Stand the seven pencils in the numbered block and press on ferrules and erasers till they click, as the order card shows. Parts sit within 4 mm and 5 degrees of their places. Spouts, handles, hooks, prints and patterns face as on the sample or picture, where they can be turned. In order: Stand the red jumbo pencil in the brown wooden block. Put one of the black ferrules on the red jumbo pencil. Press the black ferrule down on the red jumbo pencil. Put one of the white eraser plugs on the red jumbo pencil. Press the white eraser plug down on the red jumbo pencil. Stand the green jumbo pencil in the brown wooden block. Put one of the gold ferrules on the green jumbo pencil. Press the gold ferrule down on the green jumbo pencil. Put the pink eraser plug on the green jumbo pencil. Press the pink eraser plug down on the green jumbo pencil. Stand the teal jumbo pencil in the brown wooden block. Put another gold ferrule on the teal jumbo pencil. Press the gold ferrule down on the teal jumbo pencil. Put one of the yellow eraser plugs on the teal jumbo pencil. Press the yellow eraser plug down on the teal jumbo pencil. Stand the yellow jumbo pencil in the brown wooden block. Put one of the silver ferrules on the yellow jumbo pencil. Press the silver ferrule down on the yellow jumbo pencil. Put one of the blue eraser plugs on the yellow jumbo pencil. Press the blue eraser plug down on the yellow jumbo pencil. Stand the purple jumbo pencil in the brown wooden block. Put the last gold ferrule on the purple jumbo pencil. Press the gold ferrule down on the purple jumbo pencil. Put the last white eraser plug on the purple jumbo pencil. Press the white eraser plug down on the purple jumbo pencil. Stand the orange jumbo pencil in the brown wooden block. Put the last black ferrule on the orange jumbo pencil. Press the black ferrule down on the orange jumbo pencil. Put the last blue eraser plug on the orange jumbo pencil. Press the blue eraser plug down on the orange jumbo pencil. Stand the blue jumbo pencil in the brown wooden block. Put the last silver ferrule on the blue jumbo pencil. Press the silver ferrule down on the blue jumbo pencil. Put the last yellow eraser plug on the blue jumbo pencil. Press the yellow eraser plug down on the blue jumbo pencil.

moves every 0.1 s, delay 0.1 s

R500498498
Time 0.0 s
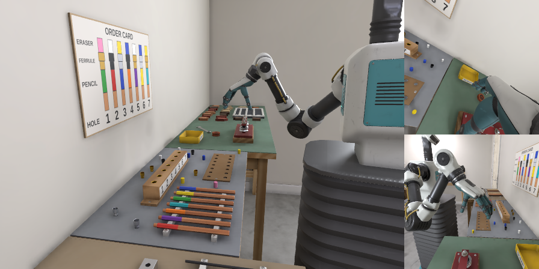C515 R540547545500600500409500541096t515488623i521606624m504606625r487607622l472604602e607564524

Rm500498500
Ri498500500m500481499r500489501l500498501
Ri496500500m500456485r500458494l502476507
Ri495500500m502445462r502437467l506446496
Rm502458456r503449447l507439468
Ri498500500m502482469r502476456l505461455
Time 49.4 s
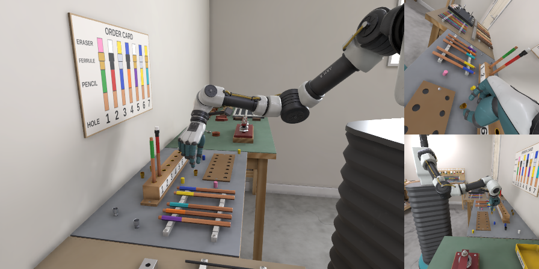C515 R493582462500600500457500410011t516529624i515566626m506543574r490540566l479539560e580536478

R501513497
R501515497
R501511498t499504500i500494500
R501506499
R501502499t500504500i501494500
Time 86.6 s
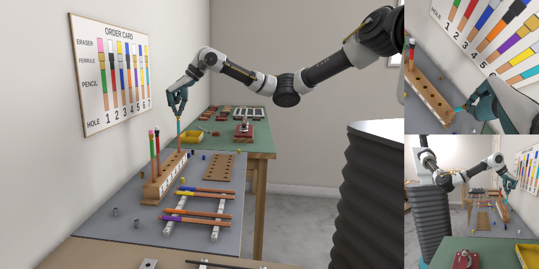C515 R476543487499600500400500493000t515541624i518551625m506545564r490542557l478541552e575523486

R503489487502494501500
R505499478503490501500t501503499i500498499m500499502r500500502l501499501
R506511470504487501500t500494500i498507500m500500506r501497504l500499502
R505521468504484501500t500489500i497513500m500500506r500498506l500499504
R505527468504483501500t500489500i498513500m500500506r500499504l500499503
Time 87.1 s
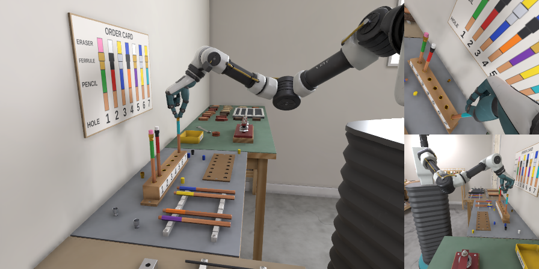C515 R478544478498600505403499476000t515538624i517554625m506544568r490540560l478540554e576526484

R505530468504483502500m500500502
R506531467504482502500m500500502r500500502l500500502
R507530467504483502500m500500502r500500502
R508531467504483502500r500500502
R509531468504483503500r500500502l500500501
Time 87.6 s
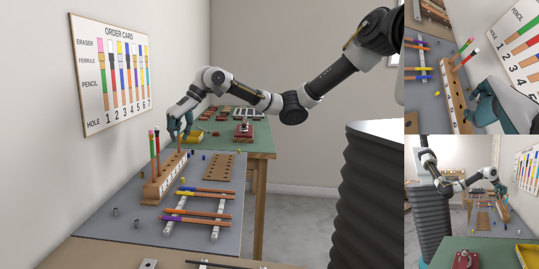C515 R480561461492599511416499446011t515529624i515565625m507544573r490540565l478540558e578537475

R509531469503483503500
R507530472503485502500l501500501
R505529477503488502500
R503524485502492501500
R501518493500496501500l500499501
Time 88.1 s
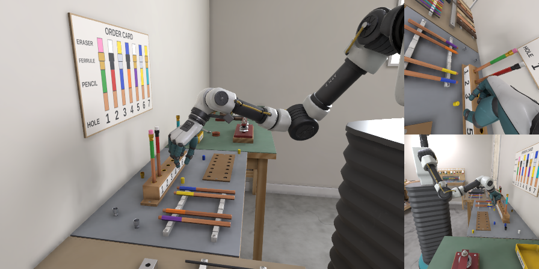C515 R483578447485598514433500426011t515528624i515565625m507544574r490540566l479540559e582548464

R500509498
R501502500500500500500
hold
R501498499
R501499499
R501505499
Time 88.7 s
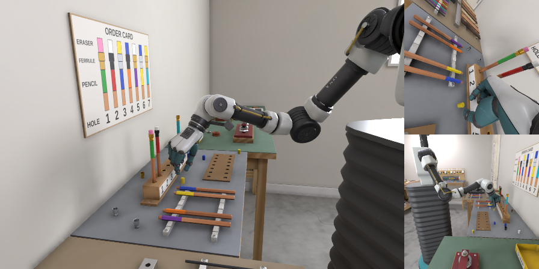C515 R483582446484598513435500424011t515528624i515565625m507544574r490540566l479539560e583549461

R501512499
R501514499
R501512499t500504500i500495500
R501506499
R501502499t500504500i500495500
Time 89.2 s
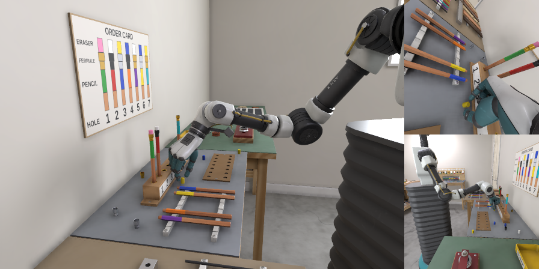C515 R483588446484598513434500424010t515529624i515565625m507544574r490540566l479539560e583550459

Rt500504500i501495500
Rt500504500i501495500
Rt500504500i501495500
Rt500501499i500497499
R501497499t500502499m500499499r500500498l500500499
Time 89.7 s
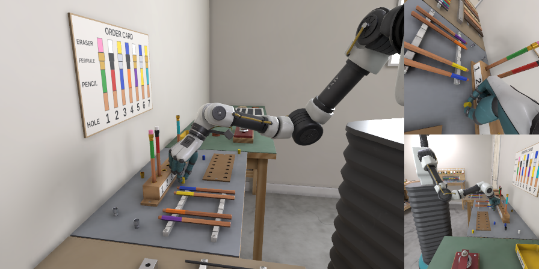C515 R483589446484598513434500424002t515534625i516558626m507544574r490540566l479539560e584551459

R501489499m500499498l500501498
R501479500m500500497r500500497
R500468507r500501498l501500498
R500461516500499499500
R497457525
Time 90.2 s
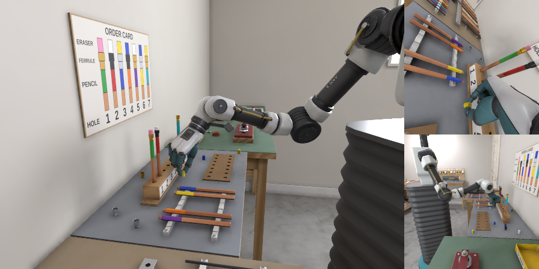C515 R483582447484598514435500424002t515534624i516558625m507544571r490540563l478540557e583549462

R494456530
R493455533501500499500
R493456533
R493456533
R494456533
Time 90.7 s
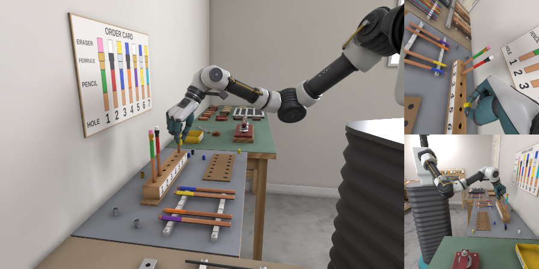C515 R480559464485598514435501424002t515534624i516558625m507544571r490541563l479539557e577534478

R495456533
R497458533500500501500
R498464530499501501500
R499472525
R500488517
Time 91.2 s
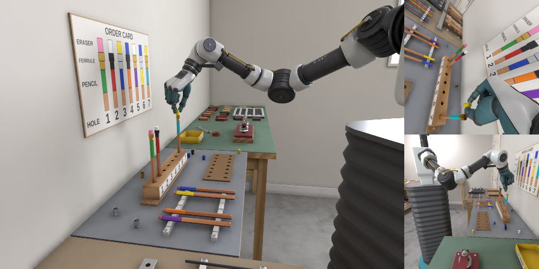C515 R477537482485598514435500424002t515534624i516558625m507544571r490541563l479539557e572518487

R501501509501500501500
R501504503
hold
hold
hold
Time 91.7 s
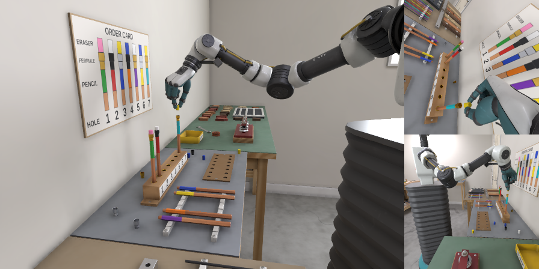C515 R477536487484598514435500424002t515534624i516558625m507544571r490541563l479539557e572516488

hold
R502504499
R502510498
R501510498t501503499r500500499
R501507498
R501506499
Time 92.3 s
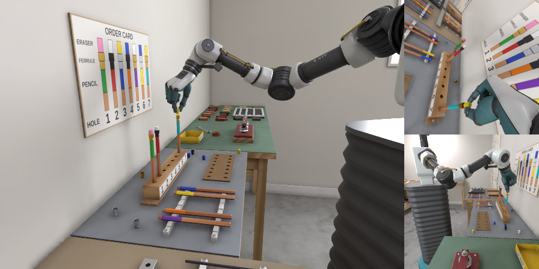C515 R477540487484598514435500424002t515534624i516558625m507544571r490541563l479539557e573517488

R501505499
R501503499
hold
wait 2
Rt500501500i500499500
R502499499t500500501i500499500
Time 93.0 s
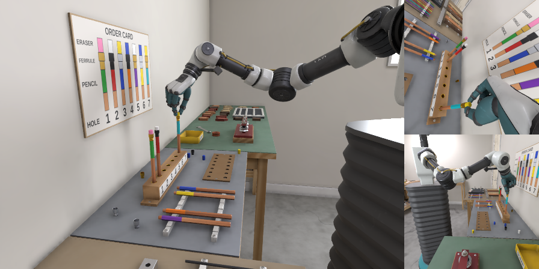C515 R477542487484598514435500424002t515534624i516558626m507544571r490541562l479539557e574518488

Rt500498500i500502500
R502497499t500498500i500502500
R501495499
R501493500499500499500i499503500m500500501r500500501
R501491500498500498500m500500502r500500502l500500502
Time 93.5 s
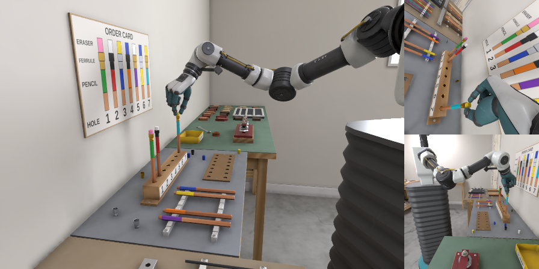C515 R477542487484598514435500424005t515532624i516560626m507544571r490541562l479539557e574518488

R500489499497500497500
R499491499496500496500i500501500m500500502r500500502
R498494499496500495500t500505500i501494500r500500502l500500502
R499497499496500494500i501494500
R500498499495500494500i501494500l500500501
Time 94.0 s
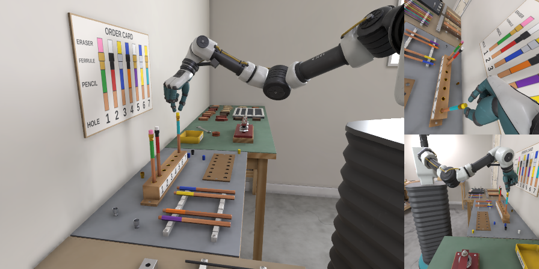C515 R477539487491599507435500424003t515534624i516559626m507544574r490541565l479539559e568516485

R501499500495500494500t500504500i500494500
R501500499496500495500t500504500i500494499
R501500499497500497500t500504500
R502500499t500504500
R502504499t500503499i500499500
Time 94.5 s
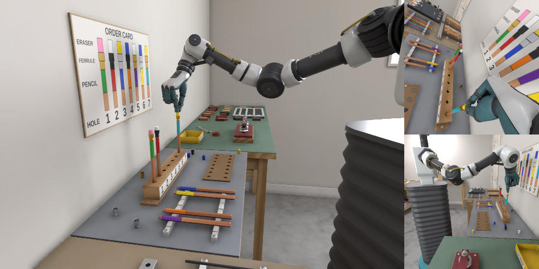C515 R476539487500600499435499424000t515538625i517550625m507544574r490541566l479539560e561514480

R502509499t500504499
R502515499t500504499i500499500
R502523499t501509497i501492497m500500497r500500497l501500497
R501526500
R500527501m500500497
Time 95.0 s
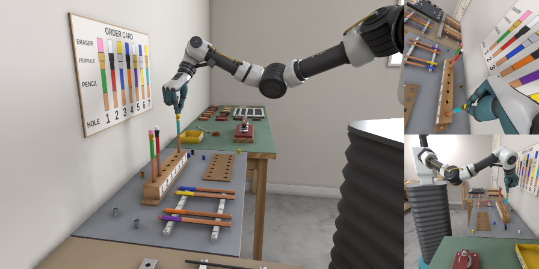C515 R477541486497600500435498424000t514540624i517550625m507544572r490541564l479539558e562515481

R499520501m500500497r500500497l500500497
R499513500
R499512500500500497500i501493498m500500497r500500497
Rm500500497r500500497l500501498
R502512498
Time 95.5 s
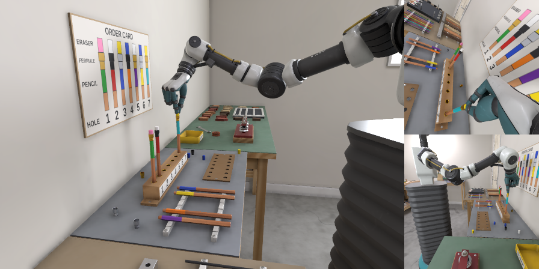C515 R476541487499600500435499424000t514539624i517550625m507544568r490540560l479539555e561514480

Rt501507498i501495498m500500498r499501498
Rt501507499i500496499m499500500r499501500
Rm500500502r500501501l500500501
R500511499
R500504499t501504499i500499500m500499503r500500503l501500503
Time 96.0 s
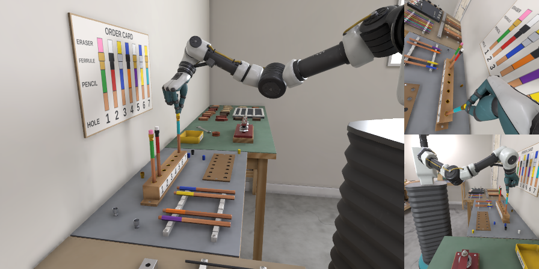C515 R477541487499600500435499424000t514539625i517550625m506544567r490541559l478540554e562514480

R501495498t501503499i500499500m500499504r500499504l501499503
R502490492499498499500t502506498i501495498
R506487485499496499500t501509497i501492497m500500501r500500501
R510496473497494498500t501506498i500496499
R513508463496491498500t501499499i499506500m500500502r500500502l500500501
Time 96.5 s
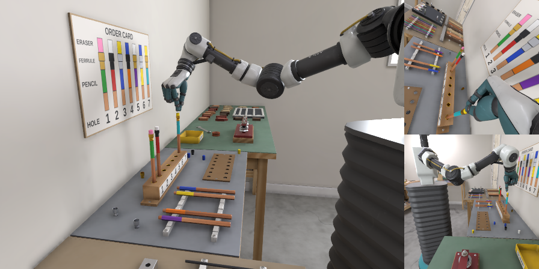C515 R478538483501600498438499422000t514539625i517549625m506543571r490541563l479539557e562514481

R513519457495490497500t501494500i498512501m500500503l500500502
R512525457495490497500t501493500i499511500m500500503
R513528457494489498500r500500502l500500502
R513527458494489498500
R514527458494490498500
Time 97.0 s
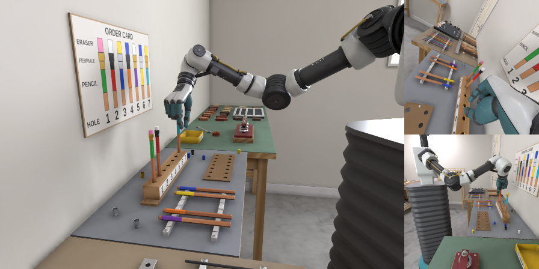C515 R484550460507599490454494412005t515533624i516561625m506543574r490541566l479539559e565524477

R515527458495490498500
R516527458495490498500
R517527457494490499500
R517528458494491499500
R517528459495491499500
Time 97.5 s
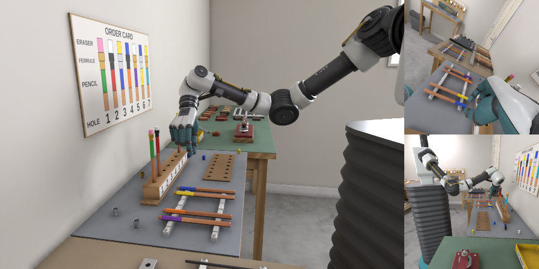C515 R492566437512597481470486406005t515532624i516561625m506543574r490541566l479539560e568535468

R516528462495492499500
R515527467496494499500
R510523477497496499500
R505518487
R503510494
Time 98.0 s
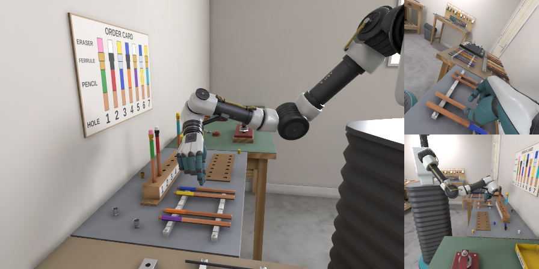C515 R499580421517596476481479404005t515532624i516561625m506543574r490541566l479539560e571545456

hold
R501498500500500501500
hold
R501499499
R500504498
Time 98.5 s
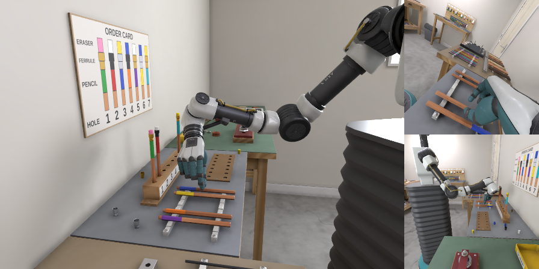C515 R499582420517596476481479404005t515532624i516561625m506543574r490541566l479539560e572546454

R500511496500499500500
R500512496
R500511496
R501507498
Rt500505500i500496500
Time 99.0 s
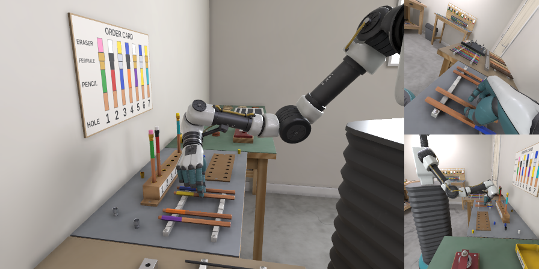C515 R498588419517596476482479404005t515532624i516561625m506543574r490541566l479539560e571547452

R501500499i500495500
R501500499t500505500i500495500
Rt500501499i500498499
Rt500505498i501494498m500500499r500500499l500500499
Rt501509497i502490497m500500497r500500497l501500497
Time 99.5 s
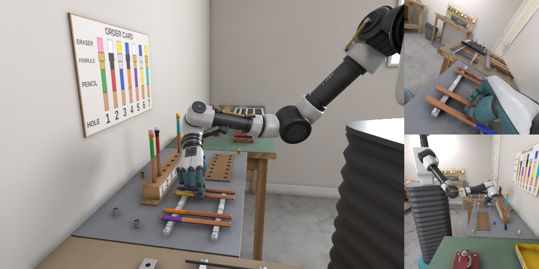C515 R498589418517596476482479404000t515536624i516558626m506543574r490541566l479539560e571547451

Ri502491497
R501497499m500500497r500500497
R502490500t500507498i500493498m500500497r500500497l501500497
R502482503501500501500t500506498i500495498m500500497
R499480506503502503500m500500497r500500497
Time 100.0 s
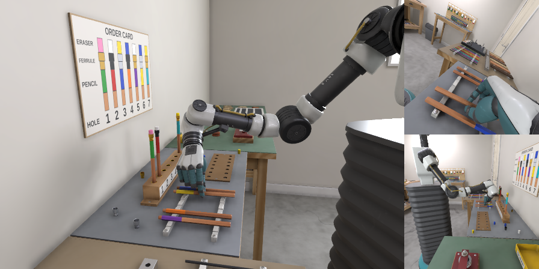C515 R499587419517596476482479404000t515536624i516557625m507544570r490541562l479539556e571547452

R496480509505504504500m500500497r500500497l500501498
R493482512508506507500t501505499r499501498
R491484515511508509500i501495499m500501498
R491486515513509511500m500501499l500501500
R492487514513509511500r500501500
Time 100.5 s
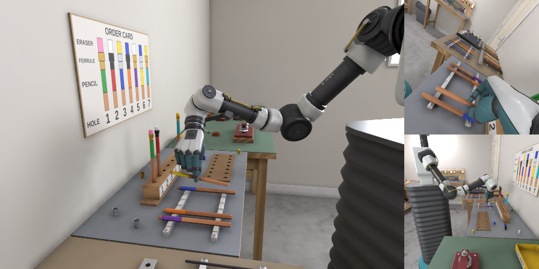C515 R494578426503599489474490404000t515536624i516558625m507544566r490541559l479540553e574546457

R492488515513510511500
R492489516512510511500m500499501
R492489516512510511500
R492489516512510512500t501504499
R493489515512509511500
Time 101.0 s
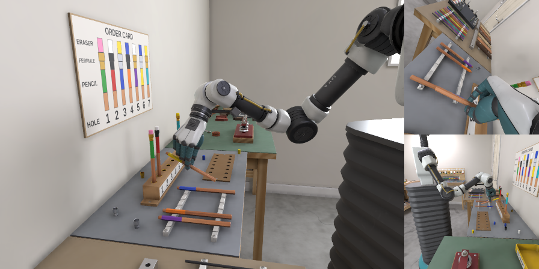C515 R489573436483598513457505410000t515536624i516558626m507544566r490542559l479541553e579549458

R494489515512509511500
R494489515512510512500
R494489516512510512500
R494488516512510512500
R495489516512510511500
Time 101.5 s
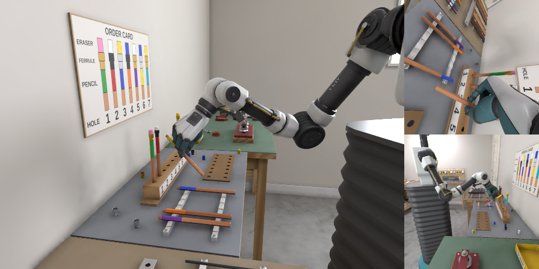C515 R484567446468587538440512421000t516536624i516558626m507544567r490542559l479541553e583552455

R495489516512510511500
R495489517512509512500
R495489517512509512500
R495489517512510512500
R495488516512510511500
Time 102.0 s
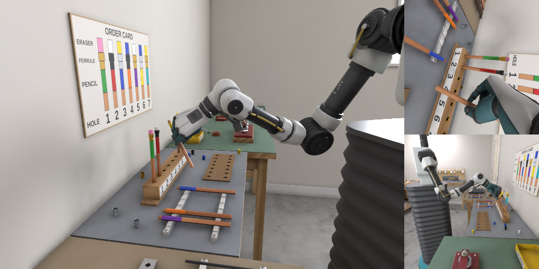C515 R481561456460568561424513436000t516536624i516558626m507544567r490542559l479541553e587556450

R495488516513510511500
R495489516513509512500
R495490516512509512500
R495491517512510511500
R495493517513509511500
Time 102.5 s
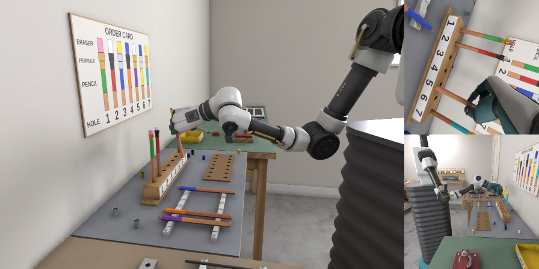C515 R478555467461544581412508454000t516536624i516558626m507544567r490542559l479541553e590558445

R494496516513508511500
R495499515511507510500
R497504510508505507500
R499508505505503503500
R500506502
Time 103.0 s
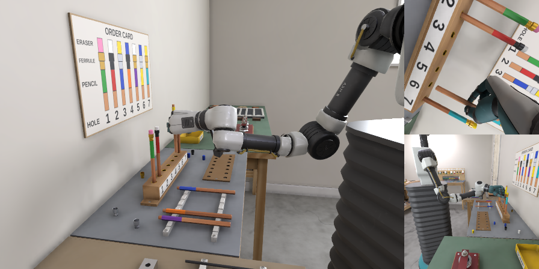C515 R475555475467522592406501466000t516536624i516558626m507544567r490542559l479541553e590558445

hold
R501498499500500501500
hold
hold
R501500499500500501500
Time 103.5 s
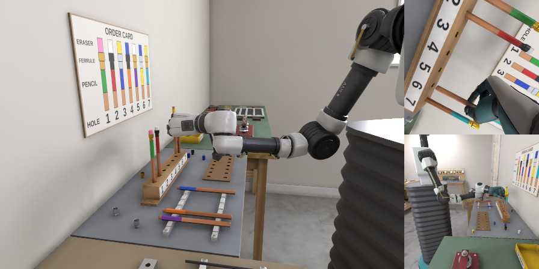C515 R475556475468521592406500467000t516536624i516558626m507544567r490542559l479541553e590558445

R501502499
R501504500500500501500
R501504500
R501504499
R501503499
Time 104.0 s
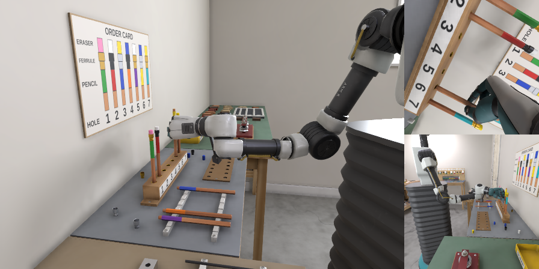C515 R475559475468521592406499467000t516536624i516558626m507544567r490542559l479541553e591558446

R501502499
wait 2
R501498499
R501499499
R501504499
R501511499
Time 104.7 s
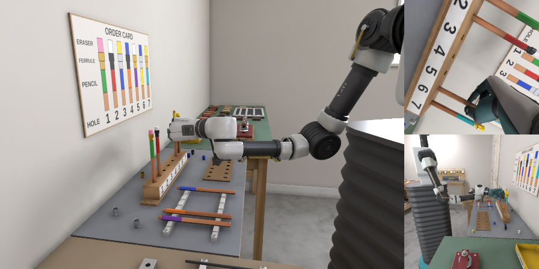C515 R475560475467521592406499467000t516536624i516558626m507544567r490542559l479541553e591558446

R501514499
R501514499
R501512499
R501510499t500503499i500497499
R500506499t500501500i500499500
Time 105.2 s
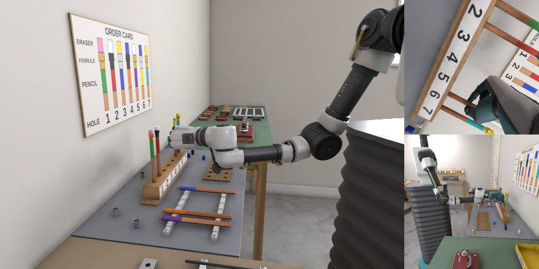C515 R475567475468521592406499467000t516536624i516558626m507544567r490542559l479541553e592559445

Rt500499500i500501500
R501499499t500497500i500503500
Rt500495500i499505500
Rt500493500i499507500m500500502r500499503l500499502
Rt500495500i499505500m500498504r500498503l500500503
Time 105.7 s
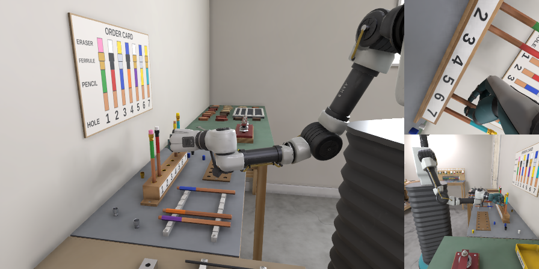C515 R475569475467521592406499467004t515533624i516561626m507544567r490542559l479541553e592559445

R501498498m500498504r500498504
R504498490m500499503r500499503l500500503
R506497482499500500500m500500502
R505490477497500498500r500500502
R502480477495499496500m500501502
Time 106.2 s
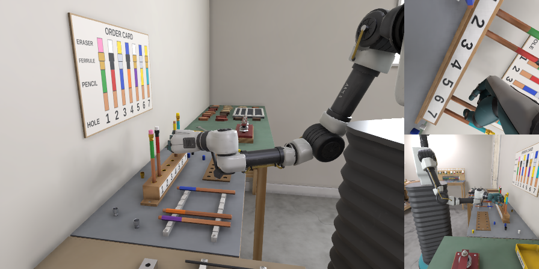C515 R477569471467521592406499467010t515528624i515566626m507542571r490540564l478540558e593560442

R495465479492499493500r500501502l500499501
R489455481489498490500
R484452479487497490500m499501501
R481455476487495490500l501500501
R477463468487494490500l501500501
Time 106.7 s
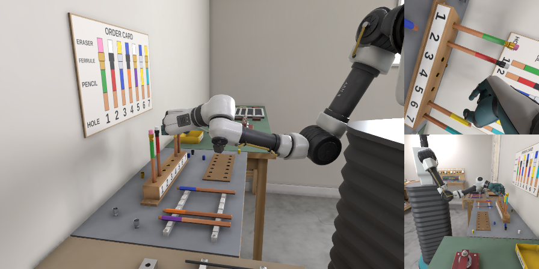C515 R473552460469541586407505464011t515528624i515566626m507543573r490540566l478539559e582557432

R474474461487493490500
R473483456488492491500m500500501
R474490454488492493500
R477498453489491494500
R479504453489490494500
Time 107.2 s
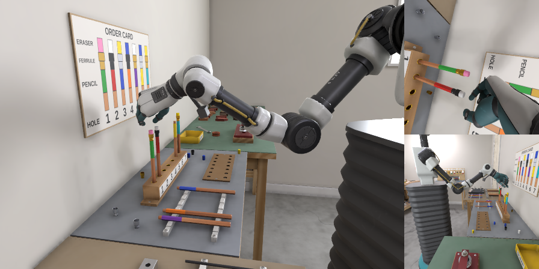C515 R458541439467564569414511450011t515528624i515566626m506543574r490540566l479539560e562544419

R480512454489490495500
R482520457490490496500
R487530462491491497500
R491537466492492498500
R494542470493493499500
